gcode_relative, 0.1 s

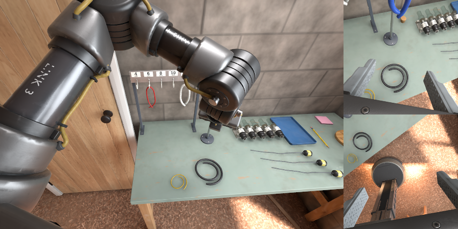R 487 -313 1501, 0 0 -100, 0 -100 0, 110. L 542 -16 1228, 61 -9 -79, -15 -99 0, 77. Base. Head 18 41. Camera 130 25 1593, 72 23 -66, 30 -95 0

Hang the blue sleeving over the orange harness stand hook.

M2
